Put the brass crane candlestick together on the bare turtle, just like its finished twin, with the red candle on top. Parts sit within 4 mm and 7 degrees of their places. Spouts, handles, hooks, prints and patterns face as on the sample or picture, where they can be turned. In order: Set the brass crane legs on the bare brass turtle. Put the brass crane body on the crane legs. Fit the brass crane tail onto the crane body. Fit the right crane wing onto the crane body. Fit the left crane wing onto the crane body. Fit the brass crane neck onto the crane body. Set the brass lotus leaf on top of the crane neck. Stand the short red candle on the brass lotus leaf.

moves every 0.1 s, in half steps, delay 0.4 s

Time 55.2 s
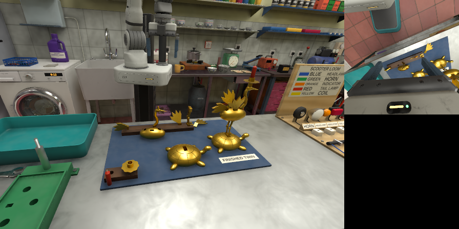C526 R487523444500600501599501490110e448411510

hold
R502502498500504500500
R508506494500508500500
R518516484500518500500
R529526475500530500460
R541538465500542500460
R551546457500554500460
R559552449500562498460
R561556445498566498463
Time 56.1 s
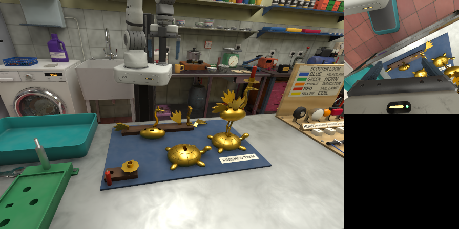C526 R489525442499600501598501481106e450412508

R563558445498568500500
R563558447500568500500
R563558447500566498500
R559558449498562498500
R551554457498554498500
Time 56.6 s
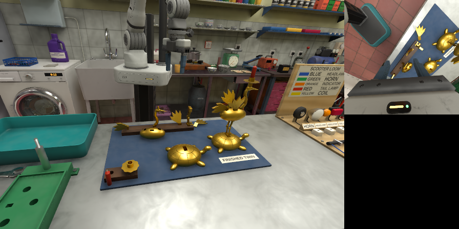C526 R503539430500600500575501434061e462418491

R541548467498542498500
R524540476498528500500
R510530488
R502520498
R500506502500500498500
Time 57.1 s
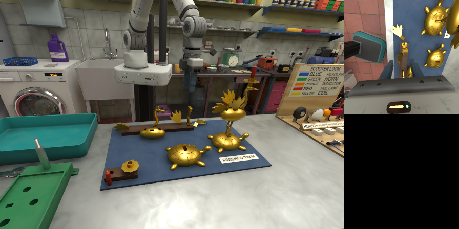C526 R518554418500600500530500405046e476431474

hold
hold
R500500500
hold
hold
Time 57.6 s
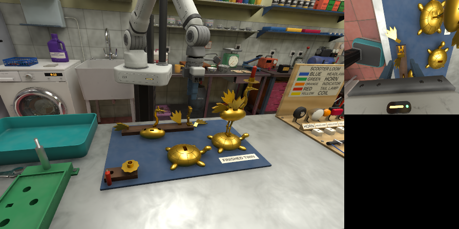C526 R520559415500600500522500402046e480436470

R500508500
R500520500
R500538502500500502500
R500552502
R500556502500500502500
R500554500
R500540500
R500526500
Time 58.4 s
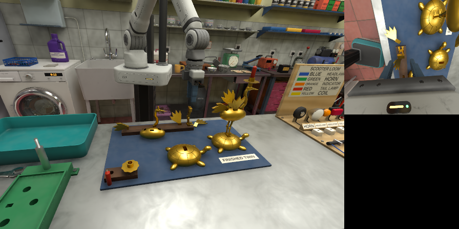C526 R520563416500600500522500402046e481438468

hold
R500502500
hold
R500500500500500500460
R500500500500500500460
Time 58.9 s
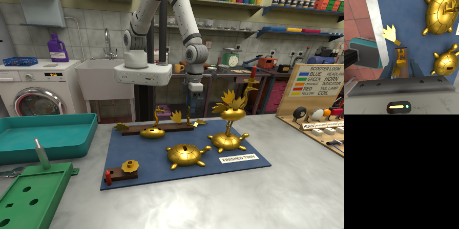C526 R520575416499600500522500402046e485444463

R500500500500500500460
hold
R500498502500500500464
hold
R500500500
hold
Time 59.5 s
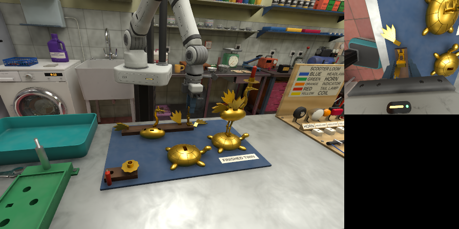C526 R520576416499600500522500402032e486444463

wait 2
R500486500
R500472496
R496460476
R493460450
R488464422
R486472408500502500500
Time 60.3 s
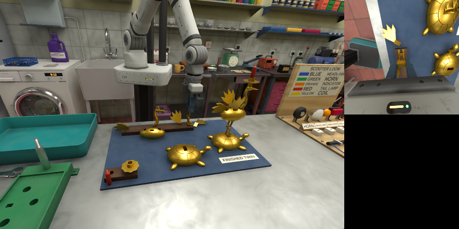C526 R520575416499600500522500402023e485444464

R484476396
R482478390
R482478388
R482480392
R484484398498502500500
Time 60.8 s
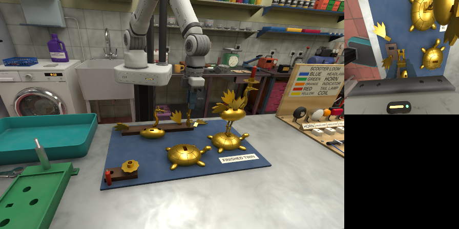C526 R518566402499600500521501402023e481445460

R486490410
R491502440
R497514470
R500512492
hold
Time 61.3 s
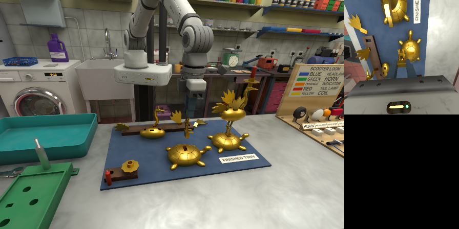C526 R514561373499600501520501402023e478458447

hold
R500498500
hold
hold
hold
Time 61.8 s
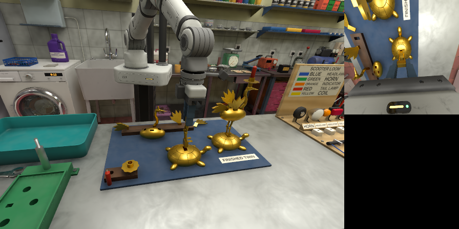C526 R512563365499600500520500402023e478466442

R500508500
R500516500
R500518500
R502516500
R502514500
R500512500
R500508500
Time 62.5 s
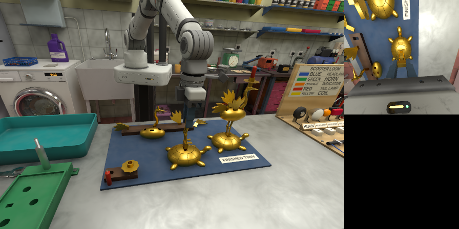C526 R512565364499600500520500402023e478467442

hold
hold
R500510500
R500514500
R500520500
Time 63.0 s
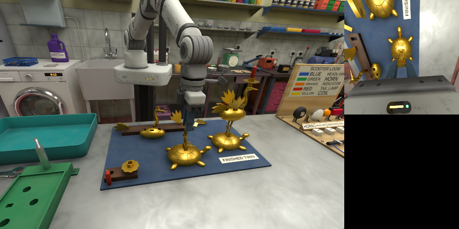C526 R513567364499600500520500402023e478468441

R500522500
R500522500
R500520500
hold
hold
R500510498
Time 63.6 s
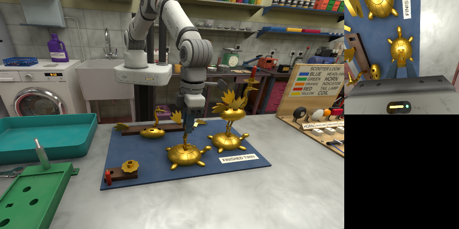C526 R513570365499600500520500402023e478470441

R500506498
R500502498
R500498500
hold
hold
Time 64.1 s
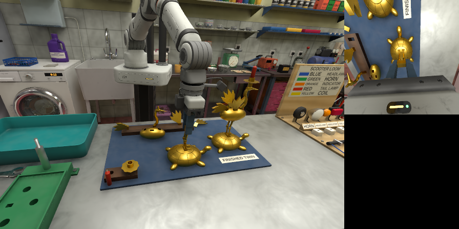C526 R513571365499600500520500402023e479470440

hold
R500498500498500500525
hold
hold
hold
hold
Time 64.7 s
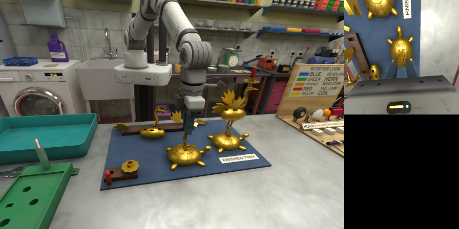C526 R513571365499600500520500402023e479470440

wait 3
R500486500
R496476502502500500517
R474472503504502498500
R448482505508504494500
R422500508512506490500
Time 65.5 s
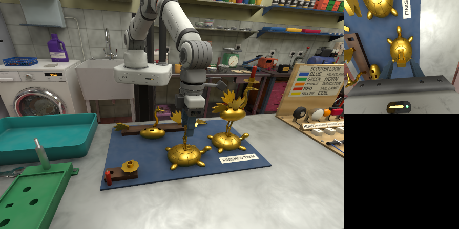C526 R513570364499600499520500402048e479469441

R406522516516508490500
R405534532518510490500
R413538550518510488500
R427536571518508488500
R442536585518508490500
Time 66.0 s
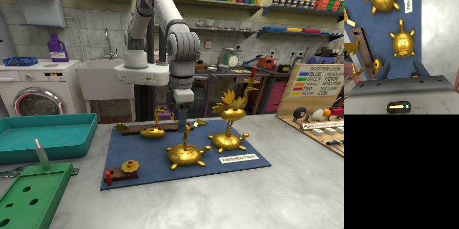C526 R503566366503600505518504402065e472465440

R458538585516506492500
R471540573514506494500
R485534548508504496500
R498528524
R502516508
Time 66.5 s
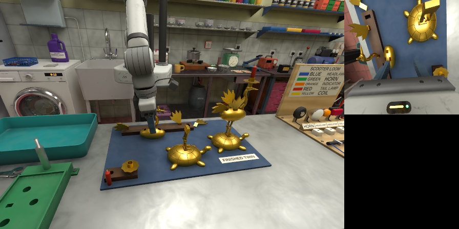C526 R482576380514597520511519402065e459459439

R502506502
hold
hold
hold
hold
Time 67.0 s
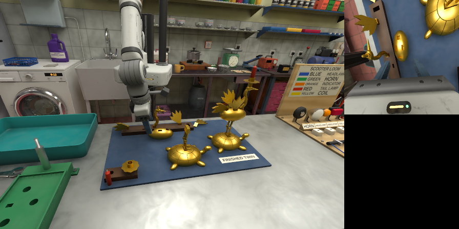C526 R479584391517595526508525403065e457459439

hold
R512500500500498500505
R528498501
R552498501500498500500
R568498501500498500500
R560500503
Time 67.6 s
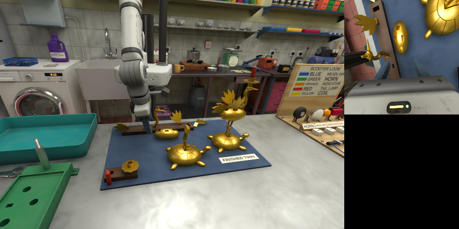C526 R479584391517595526508525403065e457459439

R540500501500498500500
R518498500
hold
hold
R500500500
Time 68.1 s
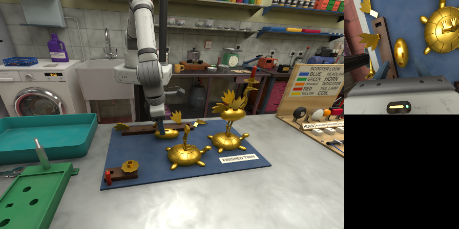C526 R492583392516595526510525404070e464461440

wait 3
R502510504
R506522506
R510540512
R512550514502500498500
R510546514
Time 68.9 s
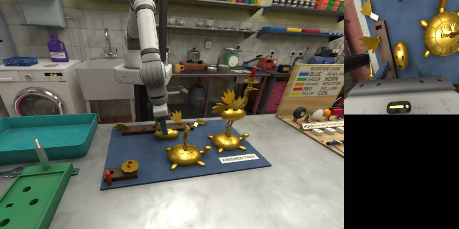C526 R494583392516595526511525404070e465461440

R508530508500500500500
R504514504
hold
hold
R498500500500500500460
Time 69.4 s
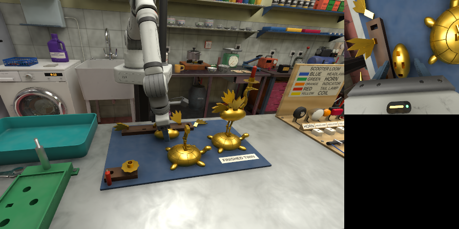C526 R496594394517595527511526404070e467467438

R500500502500500500460
R500500502500500500460
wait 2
R500498500500500500460
R500498500500500500460
R500498500500500500490
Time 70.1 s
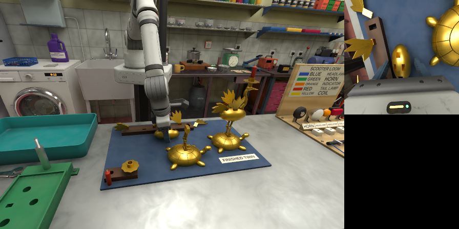C526 R496595395517595527511525404069e468468437

R500498500500500500490
R500498500500500500490
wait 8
R500486500
R500472500
R500452500
R500436498
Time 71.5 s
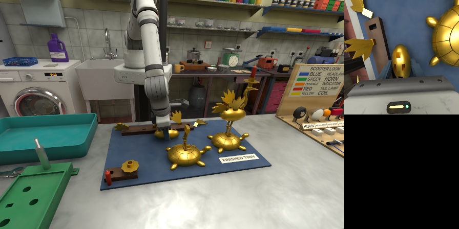C526 R496595395517595527511525404050e468468437

R504426492
R508424484500498500500
R517426474
R523426462500496500500
R529432449500496500500
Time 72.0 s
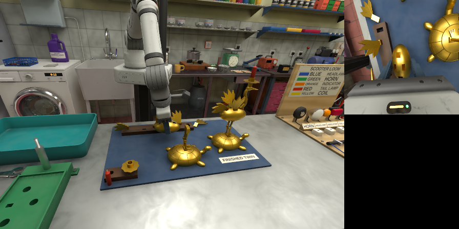C526 R496585394517595527511525404050e467462440

R535436437500494500500
R541444429502494500500
R544448423500494500500
R542458425500494500500
R537466435500494498500
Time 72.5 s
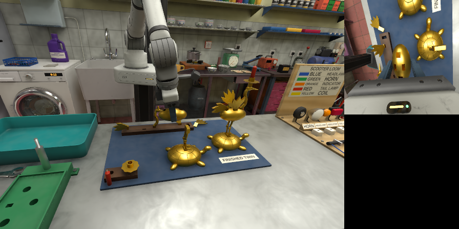C526 R502566385516595527513525404050e468458443

R525488456
R512504478
R504506494498500500500
hold
hold
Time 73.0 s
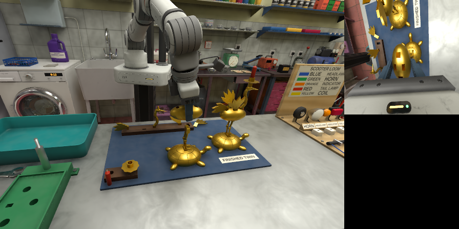C526 R512556366514595529519526405050e473476435

hold
hold
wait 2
R498506500
R498514500
R500520500
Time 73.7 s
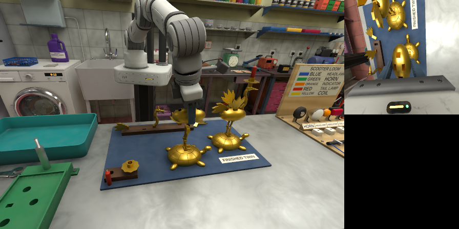C526 R513557365514595528519525405050e474481434

R500520500
R500518502
R498516502
R500512500
R500510500
hold
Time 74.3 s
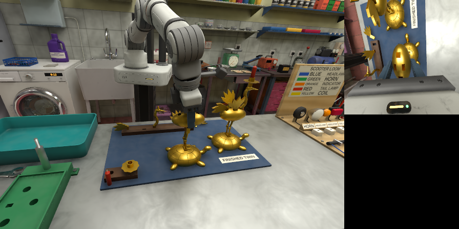C526 R513561365514595528519525405050e474483433

R500504500
hold
hold
R500506500
R500512500
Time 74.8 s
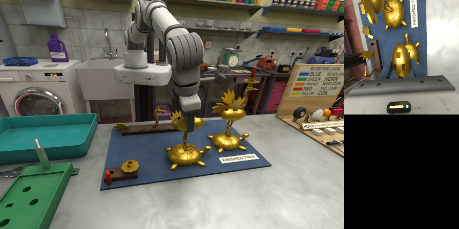C526 R513564365514595528519526405050e474485433

R500516500
R500514500
R500510500
hold
hold
R500506500
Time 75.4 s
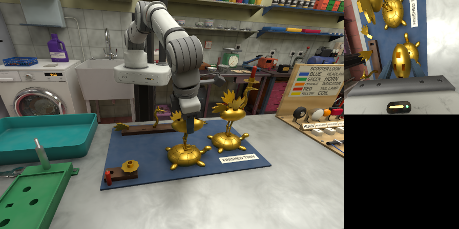C526 R513566365514595529519526405050e474486433

R500504500
R500500500
R500496500
hold
hold
R500496500500500500526
